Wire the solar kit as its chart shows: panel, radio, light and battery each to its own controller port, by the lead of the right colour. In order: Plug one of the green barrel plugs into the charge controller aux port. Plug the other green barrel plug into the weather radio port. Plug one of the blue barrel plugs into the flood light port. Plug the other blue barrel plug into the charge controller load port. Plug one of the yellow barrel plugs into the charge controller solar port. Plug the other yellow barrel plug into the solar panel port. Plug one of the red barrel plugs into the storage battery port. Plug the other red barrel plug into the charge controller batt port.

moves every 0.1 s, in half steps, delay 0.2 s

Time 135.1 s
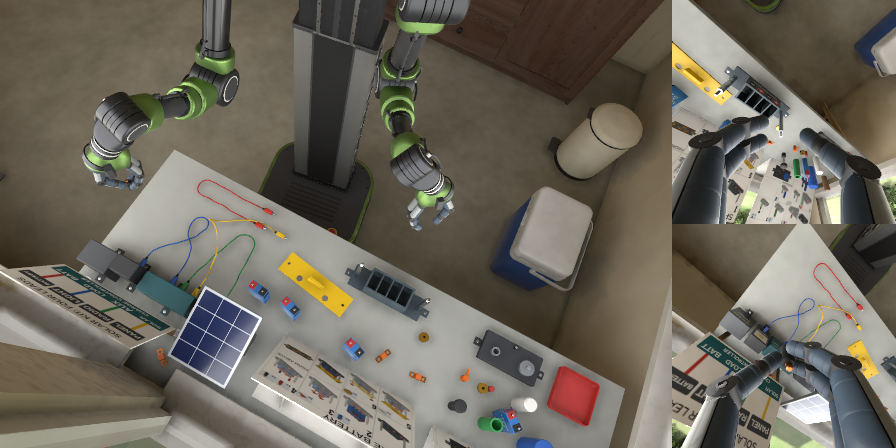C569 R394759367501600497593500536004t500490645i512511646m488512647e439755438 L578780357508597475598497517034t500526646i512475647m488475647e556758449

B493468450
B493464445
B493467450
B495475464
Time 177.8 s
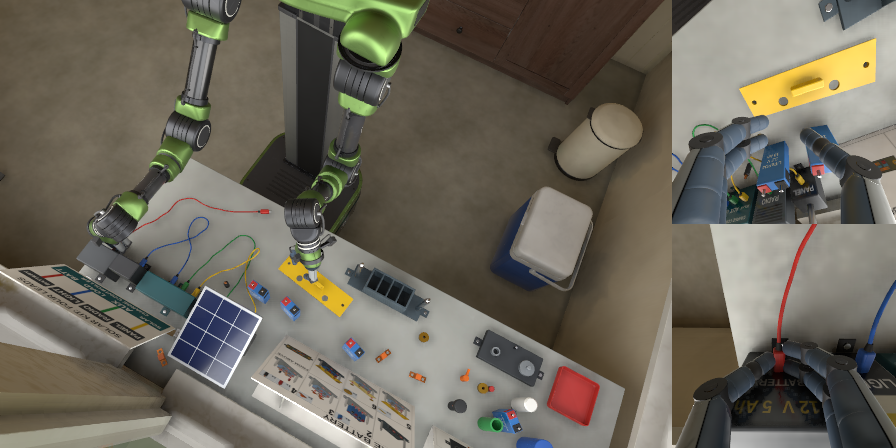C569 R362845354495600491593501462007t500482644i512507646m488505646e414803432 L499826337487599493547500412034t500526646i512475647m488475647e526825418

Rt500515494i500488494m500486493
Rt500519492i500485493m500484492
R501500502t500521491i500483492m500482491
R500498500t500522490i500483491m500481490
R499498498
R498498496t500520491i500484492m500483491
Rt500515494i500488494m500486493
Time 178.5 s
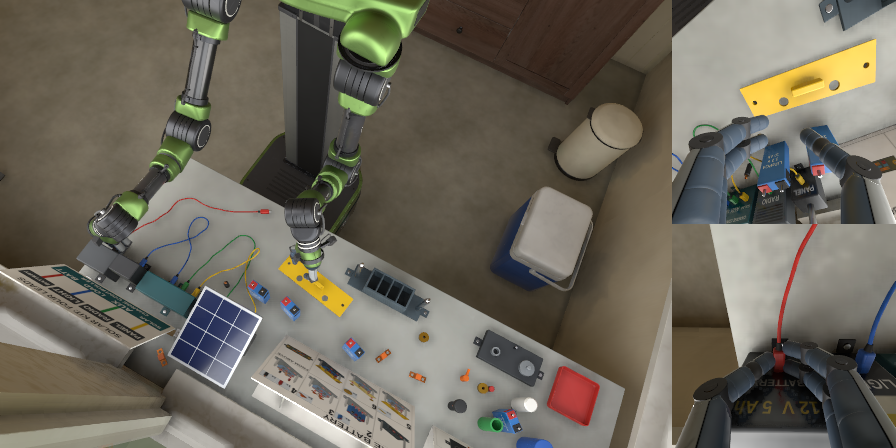C569 R362845354495600491593501462007t500482644i512507646m488505646e414803432 L499826337487599493547500412034t500526646i512475647m488475647e526825418

R499498498t500508498i500494498m500493497
R500498500t500501500i500499500m500499500
Rt500499500i500501500m500501500
R501500502t500498500i500502500m500503500
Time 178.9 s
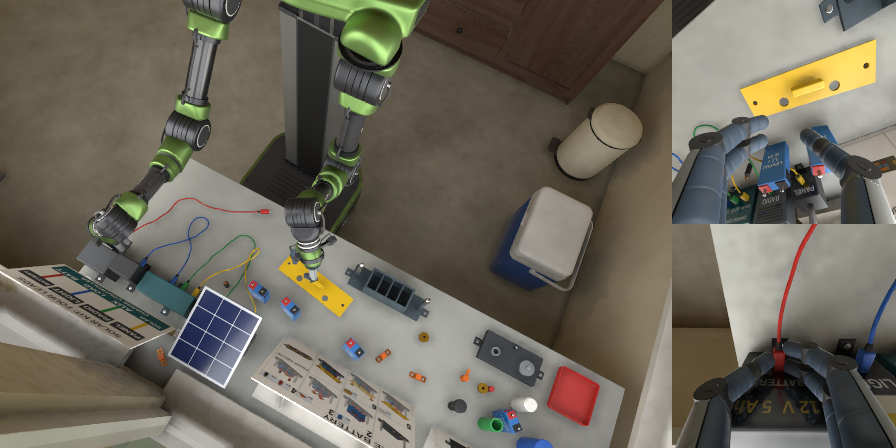C569 R362845354495600492593501462010t500481645i512509646m488506647e414803431 L499826337487599493547500412034t500526646i512475647m488475647e526825418

Rt500497499i500503499m500504499
Rm500503500
Ri500502500m500503500
Rt500501500
R502494504t500503500
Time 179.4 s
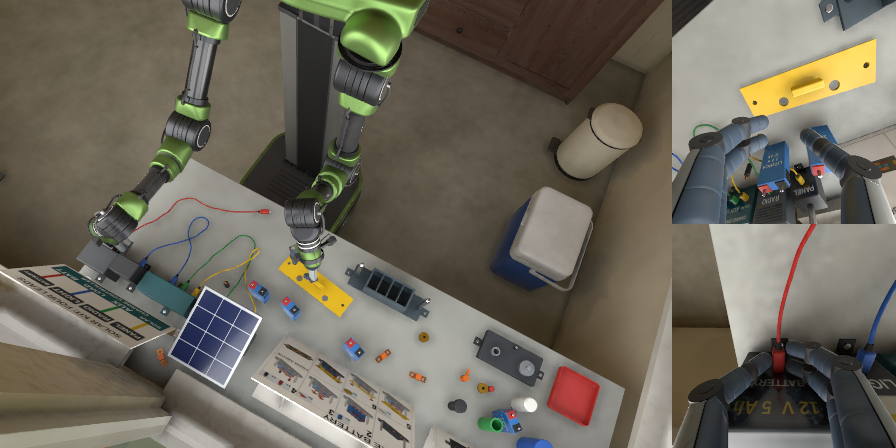C569 R362845354495600491593501462015t500478644i512511646m488509646e414803431 L499826337487599493547500412034t500526646i512475647m488475647e526825418

R508474516500498500500t500505500m500502500
R520454532500494500500t500505500m500501500
R551448559500472500500t500505500
R588456579502448499500t500499500i500508500m500507500
R624476580502426499500t500492501i500513500m500514500
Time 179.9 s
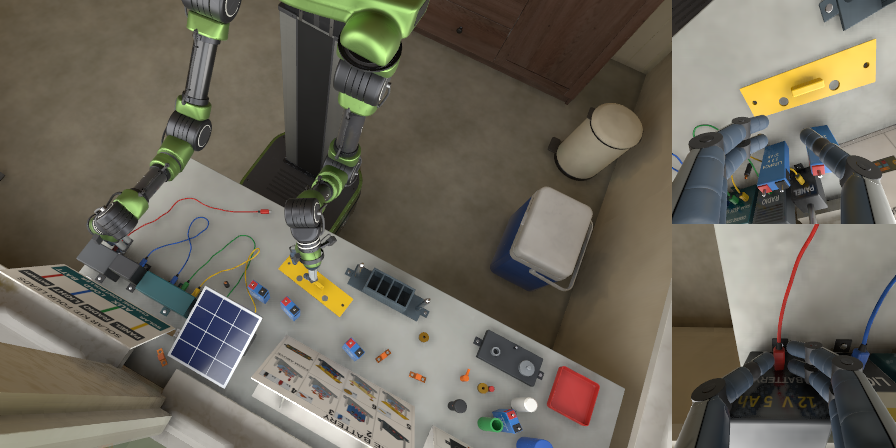C569 R363842356495599491593501463012t500482644i512512646m488511646e415804433 L499826337487599493547500412034t500526646i512475647m488475647e526825418

R650490569502416499500t500491501
R663500556502412499500t500493501
R669504549502410499500
R670506548502410499500
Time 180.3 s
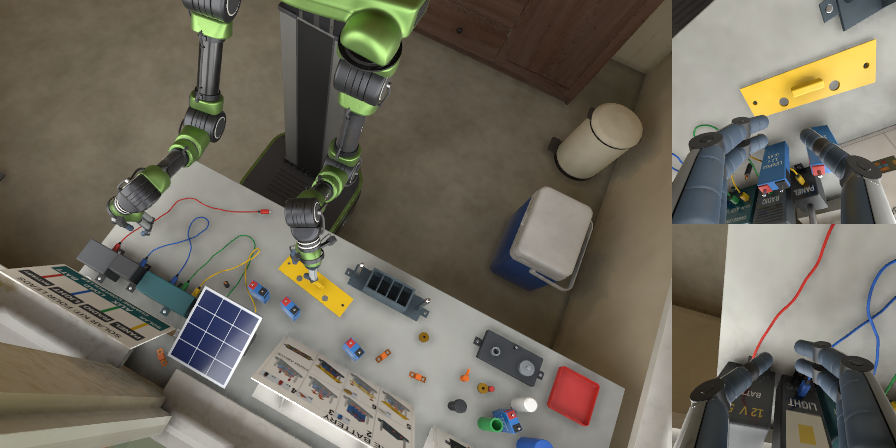C569 R384837369499600490600501503029t500476645i512523646m488523646e427818452 L499826337487599493547500412034t500526646i512475647m488475647e526825418

R672506547502410499500
R672506547502412499500
R671506545502412499500
R671506545502410499500
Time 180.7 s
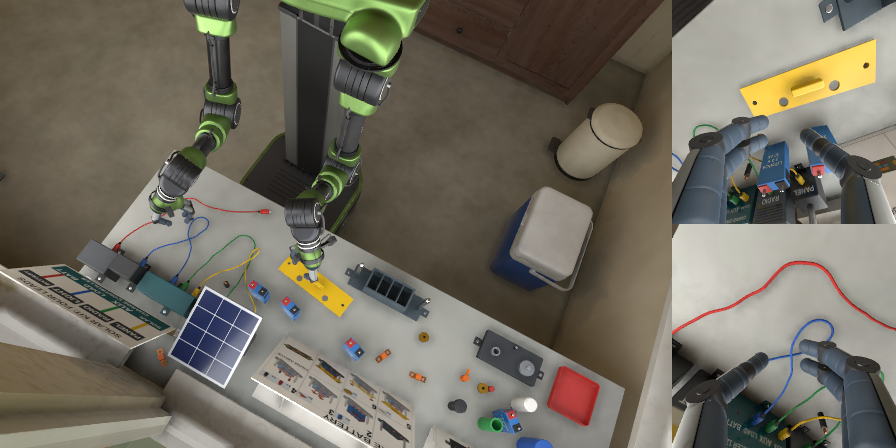C569 R412838376503600492586501551033t500474645i512525646m488525646e435823467 L499826337487599493547500412034t500526646i512475647m488475647e526825418

R671508545502410499500
R671508545502412499500
R666508543501414497500
R646518538501422497500
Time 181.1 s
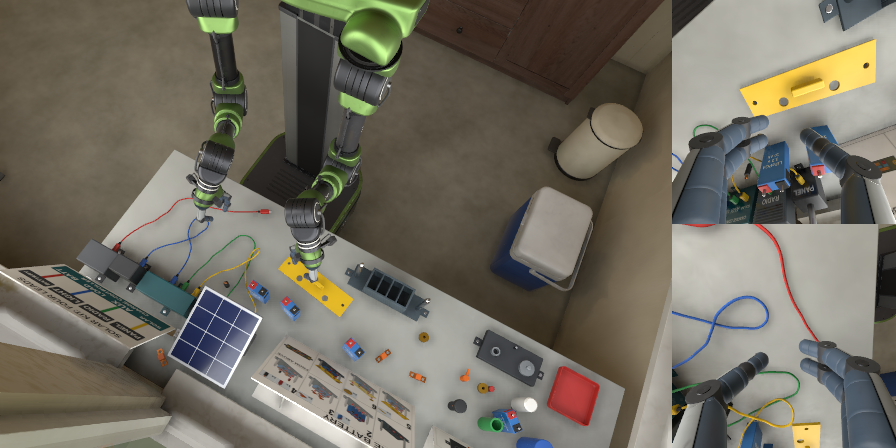C569 R436838383505600495556501583033t500474645i512525646m488525646e438825475 L499826337487599493547500412034t500526646i512475647m488475647e526825418

R621530532501432497500
R580542523501450497500
R546546513501468497500
R519536506
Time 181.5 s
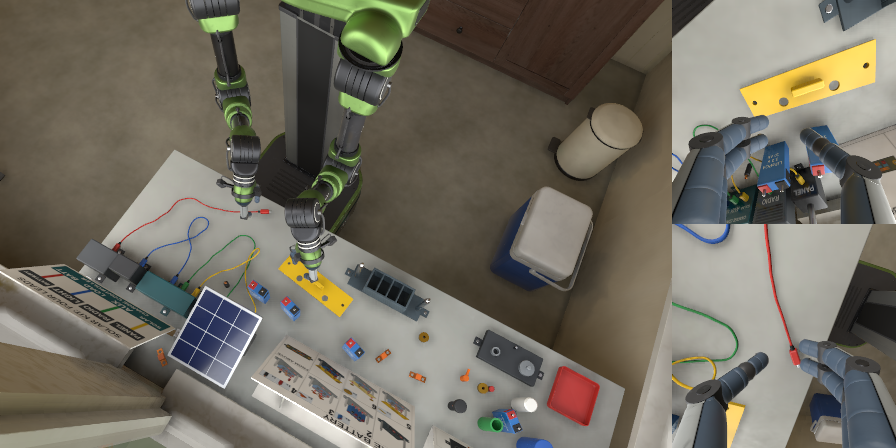C569 R462842389506600499511500599033t500474645i512525646m488525646e439826482 L499826337487599493547500412034t500526646i512475647m488475647e526825418

hold
hold
hold
R501500502
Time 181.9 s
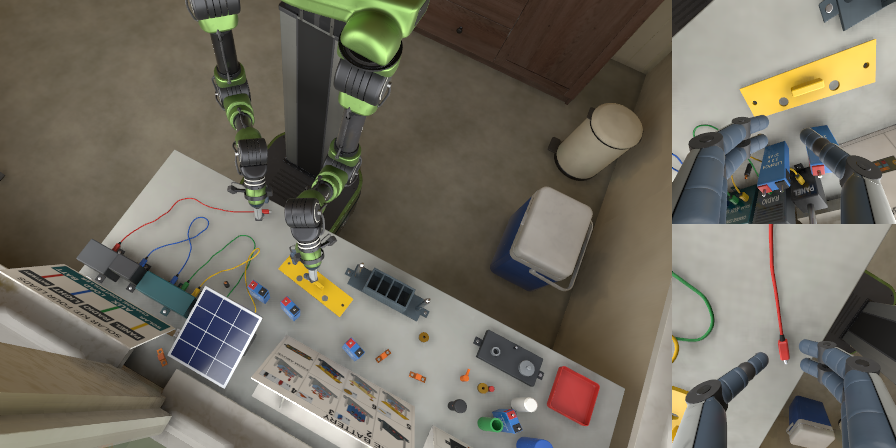C569 R466847390507600500501500600033t500474645i512525646m488525646e439826484 L499826337487599493547500412034t500526646i512475647m488475647e526825418

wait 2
R501514502500494500500t500504500i500496500m500496500
R503528501498492501500
R503534501498492501500t500504500m500496500
R503530501t500505499i500497499m500496499
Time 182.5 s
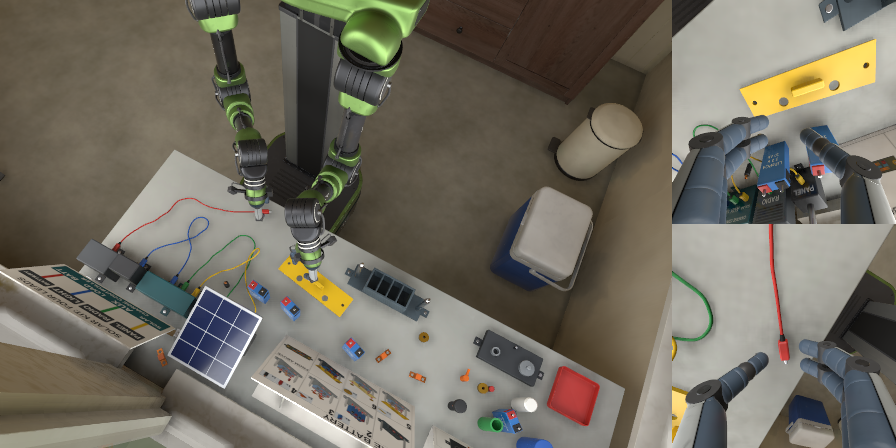C569 R466848390507600500499500600030t500476645i512523646m488523646e439826485 L499826337487599493547500412034t500526646i512475647m488475647e526825418

R501520502500498500500t500501500i500499500m500499500
R501510502t500505498i500496499m500496499
Rt500499501i500500501m500500501
Rt500503499i500498500m500498499
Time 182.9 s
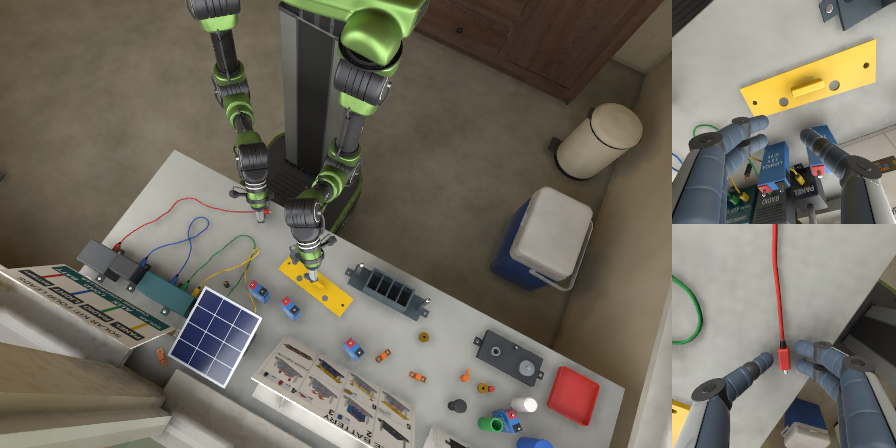C569 R466853390507600500497500600023t500480645i512520646m488520646e438826486 L499826337487599493547500412034t500526646i512475647m488475647e526825418

Rt500510497i500492498m500492498
Rt500519492i500485496m500485495
Rt500521490i500483494m500483494
Rt500517492i500485495m500485494
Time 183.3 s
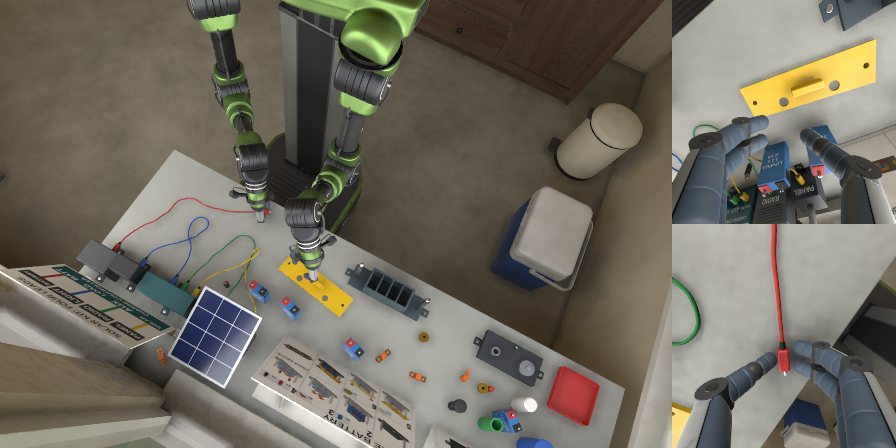C569 R466853390507600500497500600009t500488642i512515644m488514645e438826486 L499827337487599493547500412034t500526646i512475647m488475647e526825418

hold
Rm500485494
Ri500485494
hold
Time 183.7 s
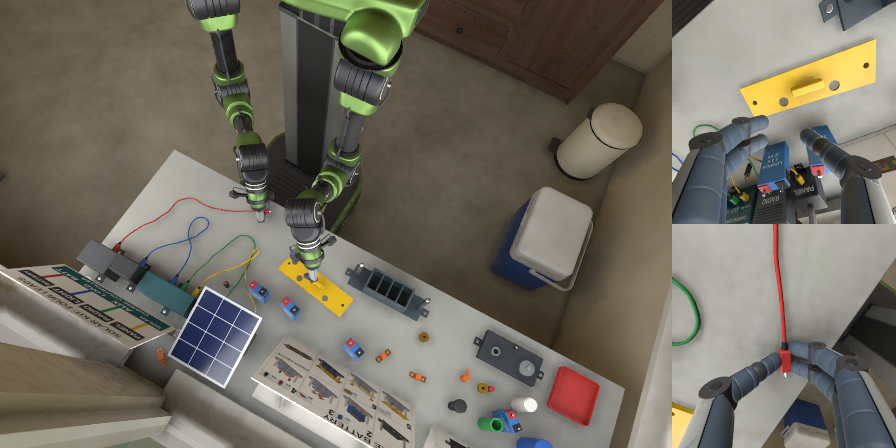C569 R466853390507600500497500600007t500490642i512514645m488513645e438826486 L499826337487599493547500412034t500526646i512475647m488475647e526825418

hold
R495476498500508500500
R486452494500520500500
R462432481500544500500
R438428468500566500500
R416430456501582502500
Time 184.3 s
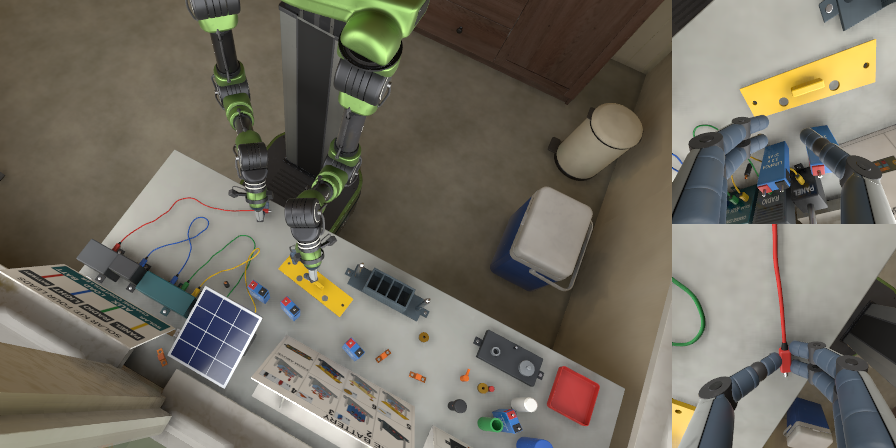C569 R465849390507600500503500600007t500489642i512514645m488513645e439826483 L499826337487599493547500412034t500526646i512475647m488475647e526825418

R404436449499590503500
R397440448499594503500
R393444446501596502500
R394448443501596502500
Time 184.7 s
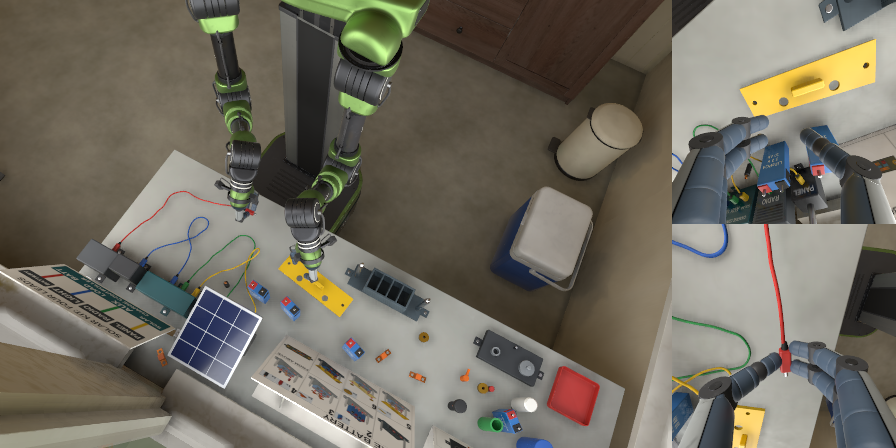C569 R452838382506600497546500589007t500489642i512514645m488513645e441824472 L499826337487599493547500412034t500526646i512475647m488475647e526825418

R392456439501596502500
R392470435502596504500
R392486430502594504500
R394508425499594503500
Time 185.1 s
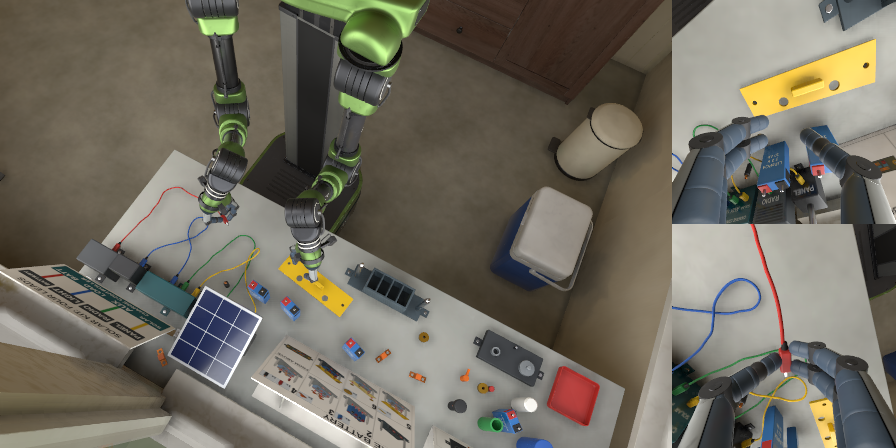C569 R435830372504600495585499553007t500489642i512514645m488513645e440820455 L499826337487599493547500412034t500526646i512475647m488475647e526825418

R397526421495594503500
R398544419490592503500
R402554419488588503500
R413556418496574502500
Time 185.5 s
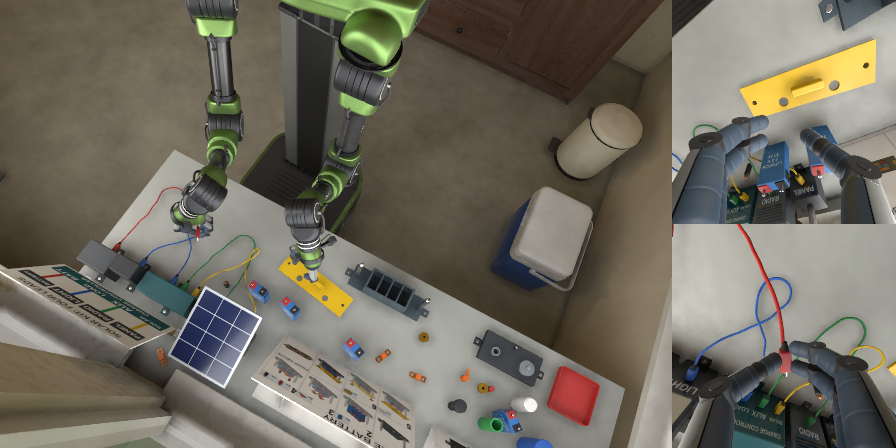C569 R418832360500600493600500502007t500489642i512514645m488513645e436813440 L499826337487599493547500412034t500526646i512475647m488475647e526825418

R426552423505558497500
R444542436509536496500
R461532452507518496500
R480518472
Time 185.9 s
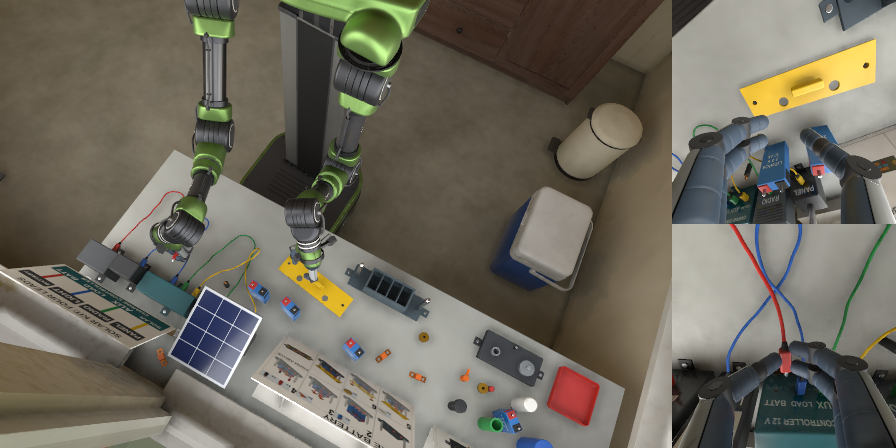C569 R404841346497600494593500462007t500489642i512514645m488513645e430802425 L499826337487599493547500412034t500526646i512475647m488475647e526825418

R491508487500502500500
Rt500515493i500484493
hold
hold
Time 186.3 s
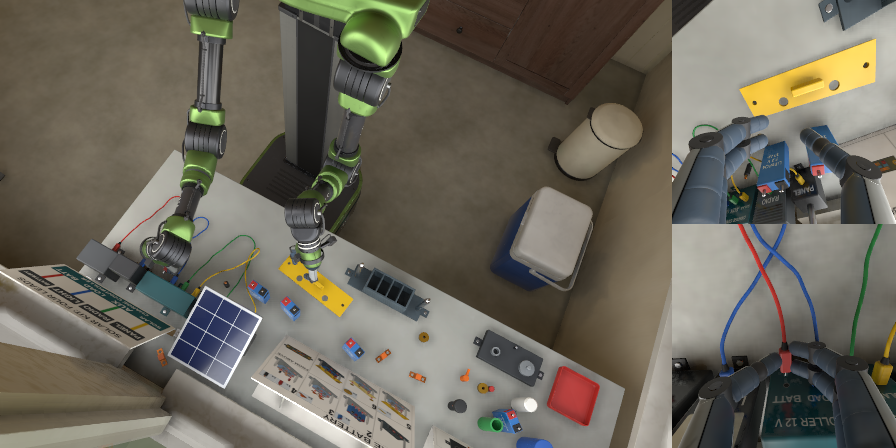C569 R400845341498600496590501457007t500489642i512514645m488513645e429797421 L499826337487599493547500412034t500526646i512475647m488475647e526825418

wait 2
R498498501
R496498497
R494498492502500499500
R493498490
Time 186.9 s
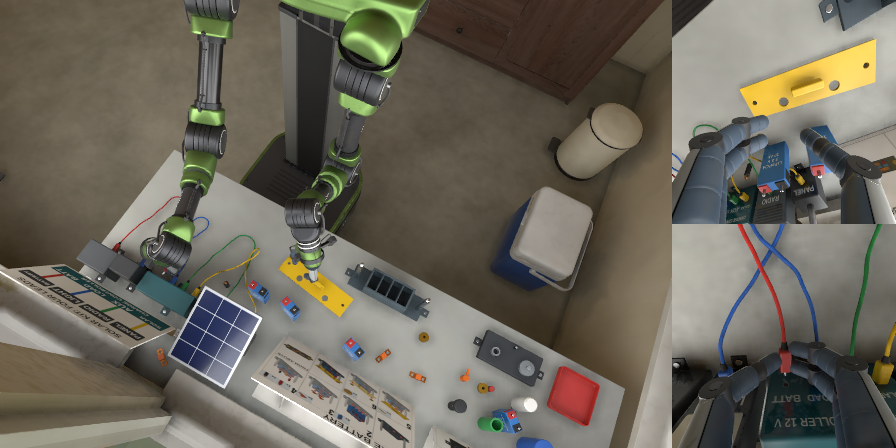C569 R400845341498600496590500457007t500489642i512514645m488513645e428797421 L499826337487599493547500412034t500526646i512475647m488475647e526825418

R493498490
R494500492
R493498490
R495498489
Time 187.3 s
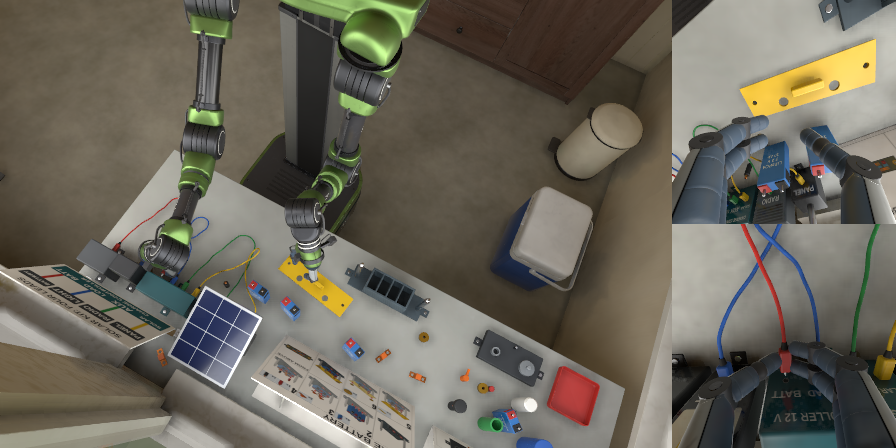C569 R399845339498600497590501457007t500489642i512514645m488513645e428795419 L499826337487599493547500412034t500526646i512475647m488475647e526825418

R493498490
R493498490
R492498488
R491498487
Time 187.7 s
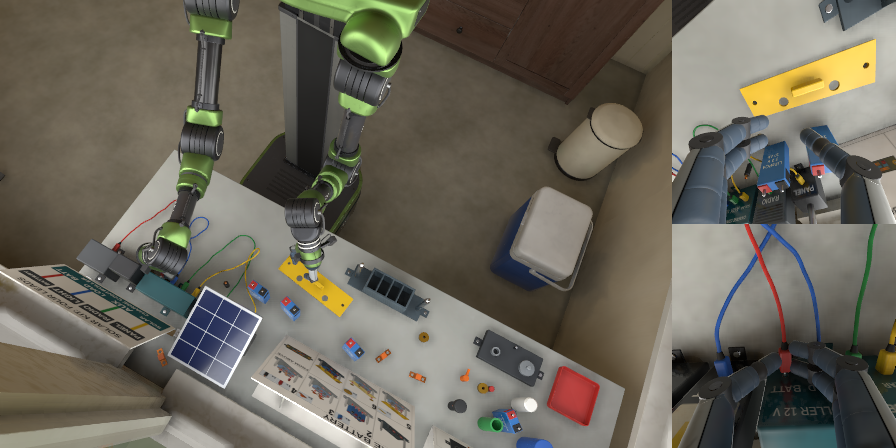C569 R398845337498600497590501457007t500489642i512514645m488513645e427792417 L499826337487599493547500412034t500526646i512475647m488475647e526825418

R490498485
R489498483
R489498481
R489498483
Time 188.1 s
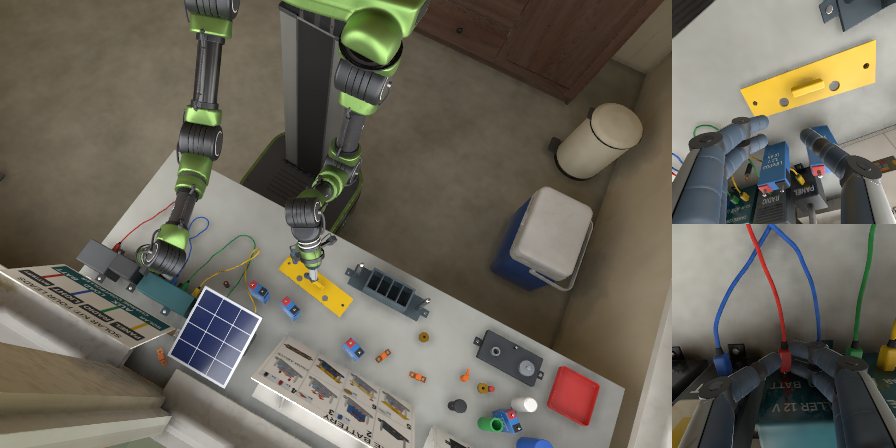C569 R397845336498600498590501457007t500489642i512514645m488513645e427790415 L499826337487599493547500412034t500526646i512475647m488475647e526825418

R489498483t500517492i500485494
hold
R489498483
hold
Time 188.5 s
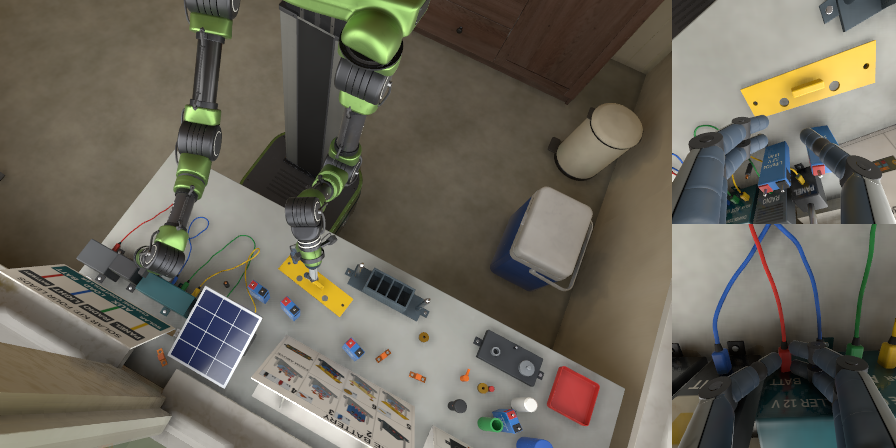C569 R397845335498600498591501458007t500489642i512514645m488513645e426788414 L499826338487599493547500412034t500526646i512475647m488475647e526825418

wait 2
R493498490
R497498499498502501500
R501498502
R503498505
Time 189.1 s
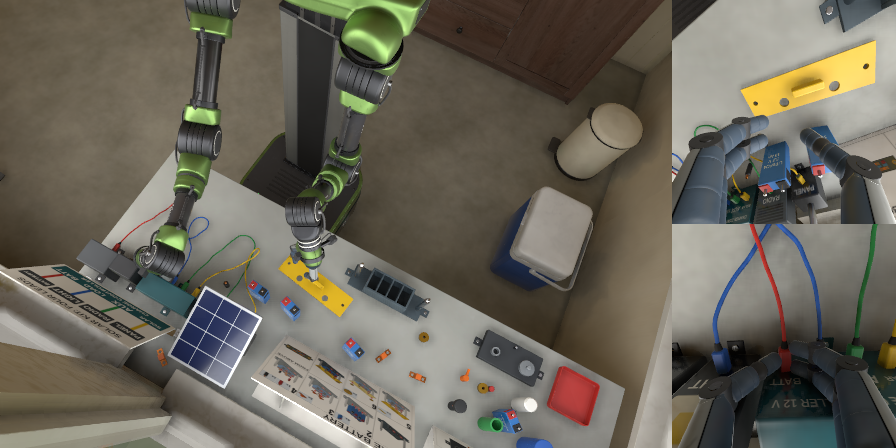C569 R397845335498600498591500458007t500489642i512514645m488513645e426789414 L499826337487599493547500412034t500526646i512475647m488475647e526825418

R503498505
hold
hold
hold
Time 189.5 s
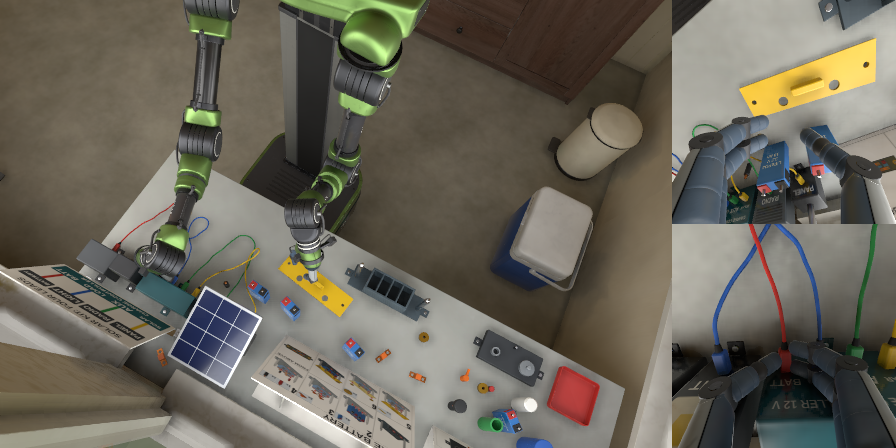C569 R397845336498600497591500458007t500489642i512514645m488513645e427791416 L499827337487599493547500412034t500526646i512475647m488475647e526825418

Rt500512495i500490496m500490496
Rt500510496i500491497m500491497
hold
R501498502t500513494i500489496m500489496
R500498500t500515493i500487495m500487495
R497498499t500517492i500485494m500485494
R497498499t500515493i500487495m500487495
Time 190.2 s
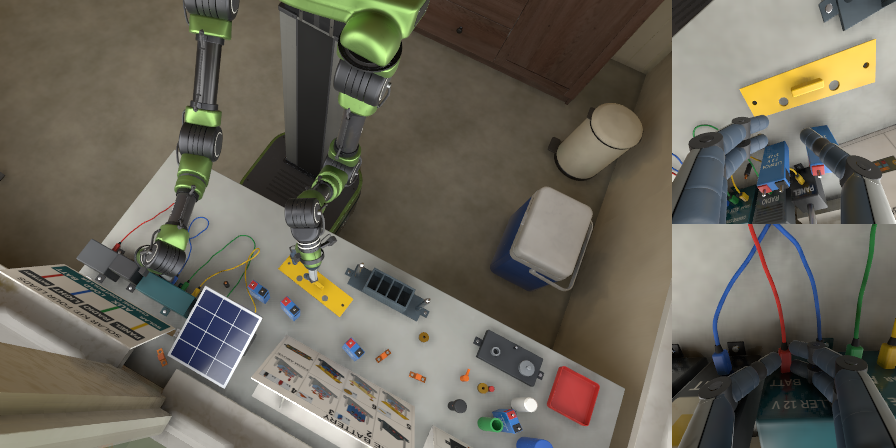C569 R397845336498600497591501458007t500489642i512514645m488513645e427791415 L499826337487599493547500412034t500526646i512475647m488475647e526825418

Rt500512495i500490496m500490496
Rt500506498i500495498m500495498
R500498500t500499500i500499500m500499500
Rt500499500i500501500m500501500
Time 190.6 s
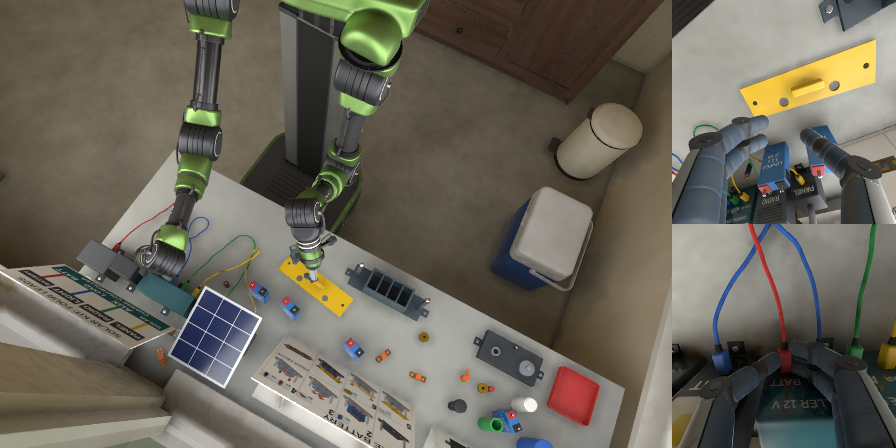C569 R397845336498600497591501458008t500489642i512514645m488513645e427790415 L499826337487599493547500412034t500526646i512475647m488475647e526825418

Rt500498500i500502500m500503500
R499500503t500498500i500503500
Rm500503500
Rt500498500m500503500
Rt500499500m500503501
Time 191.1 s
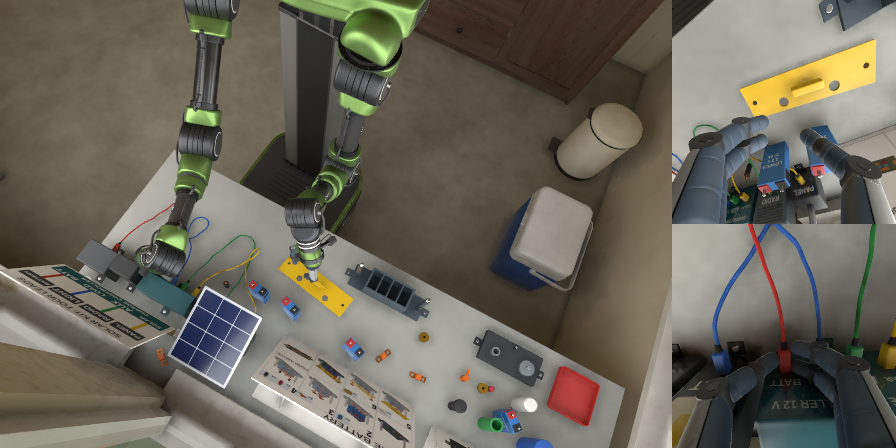C569 R397845336498600497591501458013t500485643i512517646m488515645e427791415 L499826337487599493547500412034t500526646i512475647m488475647e526825418

R501494502m500503501
R506474513i500502500m500503501
R513452527498498501500i500501500m500503501
R518436551493490504500m500502500
R521432574487478509500t500497501i500501500m500502500
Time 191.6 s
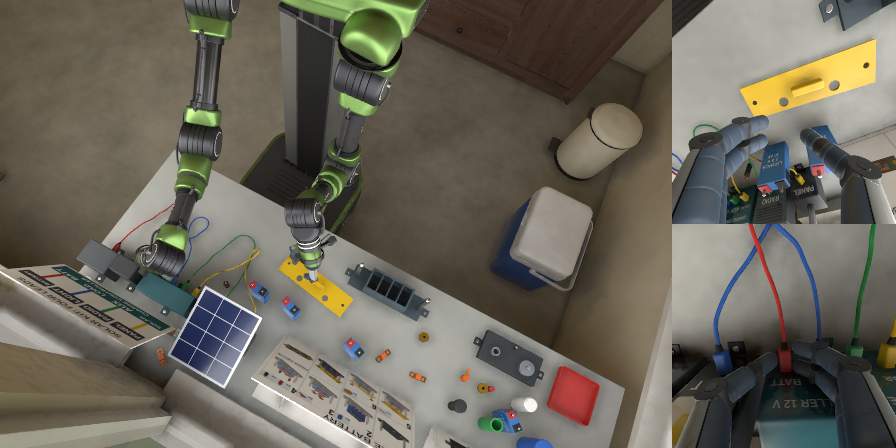C569 R397843336498600497591500458016t500484643i512518646m488517645e427792417 L499827337487599493547500412034t500526646i512475647m488475647e526825418

R515424590482472513500t500490502i500507501m500507501
R498404597483468520500t500482502i500516501m500515501
R480382599486470520500t500480502i500518501m500518501
R465368597489472523500
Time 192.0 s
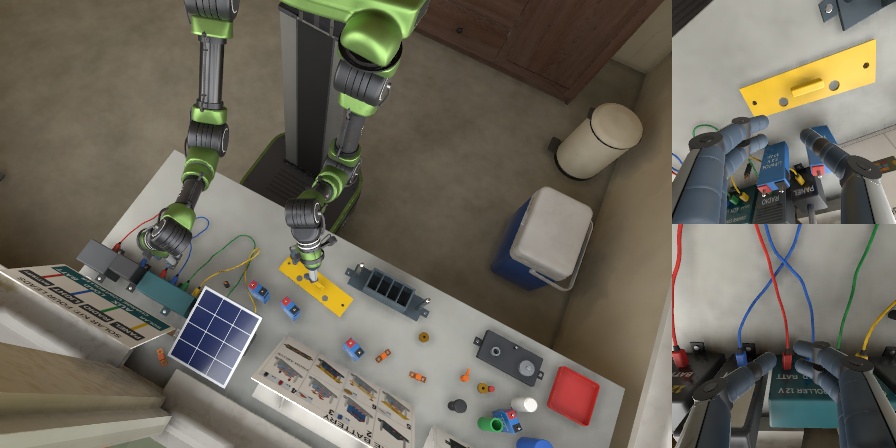C569 R400832347494599489595502468026t500479644i512521646m488522646e431806431 L499826337487599493547500412034t500526646i512475647m488475647e526825418

R459364598492474524500
R457364599494476525500t500497500i500503500
R454368603496478524500
R449386614499482521500
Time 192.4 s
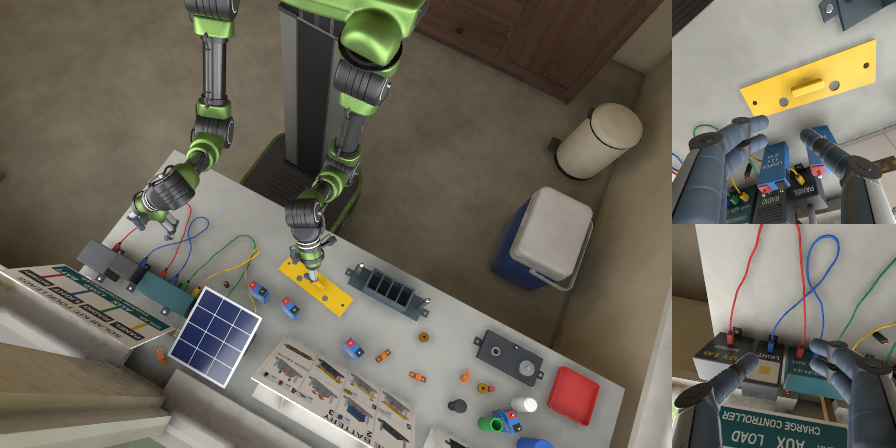C569 R395811362484597480598512483058t500462646i512537647m488537647e430812439 L499826337487599493547500412034t500526646i512475647m488475647e526825418

R440418627501484515500
R435470639504488505500
R432518643505490493500
R434556637509492482500
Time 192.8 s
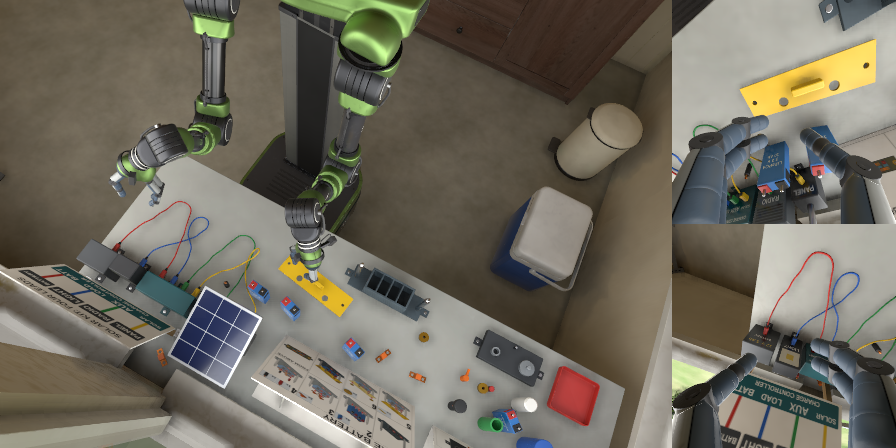C569 R388795377477594476597522492059t500461646i512537647m488538647e428813442 L499826337487599493547500412034t500526646i512475647m488475647e526825418

R439574626509492478500
R448576608508490480500
R458568592505490487500
R470554570
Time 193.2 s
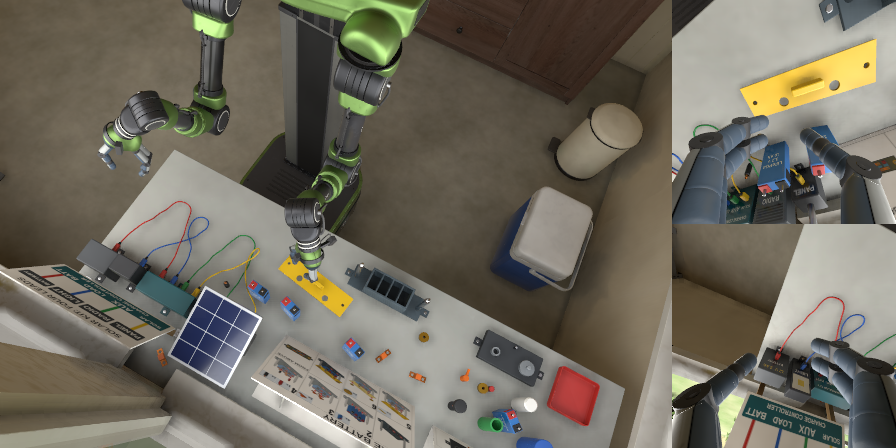C569 R376802402487597479599513499059t500461646i512537647m488538647e423821461 L499826337487599493547500412034t500526646i512475647m488475647e526825418

R480538550501496497500
R490522529
hold
hold
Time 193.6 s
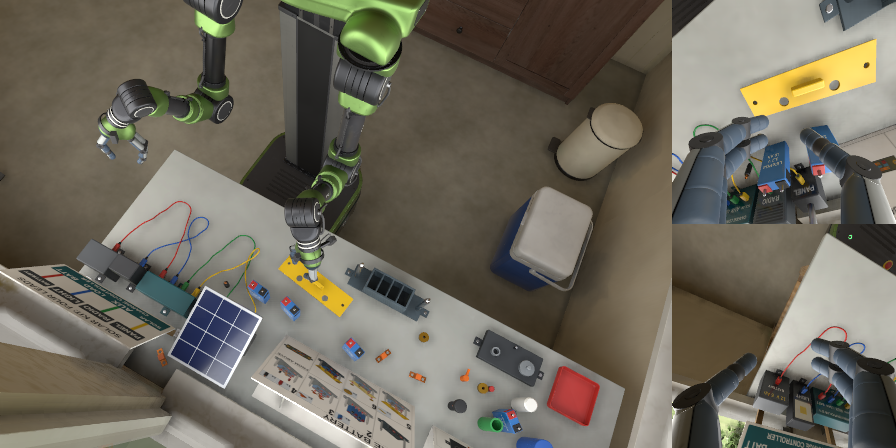C569 R370811413492598480600509504059t500461646i512537647m488538647e425823471 L499826337487599493547500412034t500526646i512475647m488475647e526825418

R499500503
hold
hold
hold
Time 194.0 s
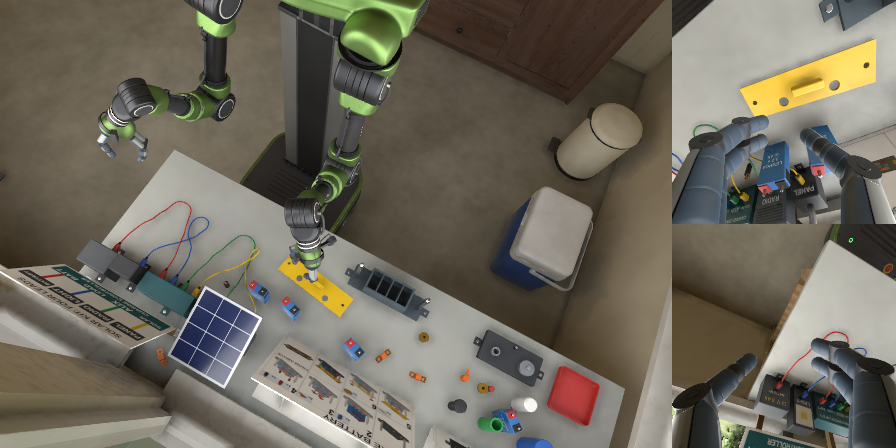C569 R370812414492598480600509504059t500461646i512537647m488538647e425824471 L499826337487599493547500412034t500526646i512475647m488475647e526825418

hold
hold
hold
hold
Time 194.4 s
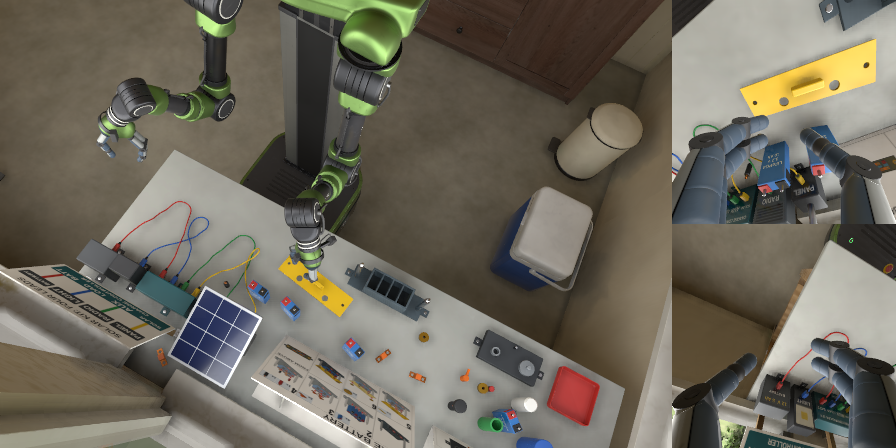C569 R370812414492598481600509504059t500461646i512537647m488538647e425824471 L499826337487599493547500412034t500526646i512475647m488475647e526825418

hold
hold
hold
hold
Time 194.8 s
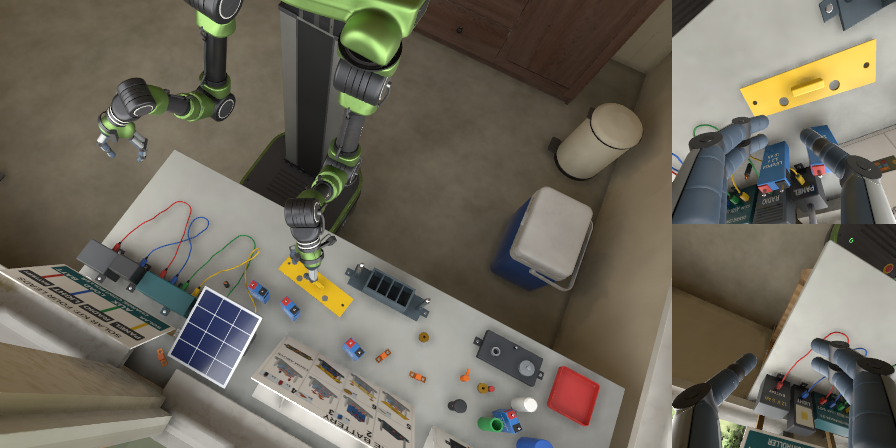C569 R370812414492598481600509504059t500461646i512537647m488538647e425824471 L499826337487599493547500412034t500526646i512475647m488475647e526825418

done
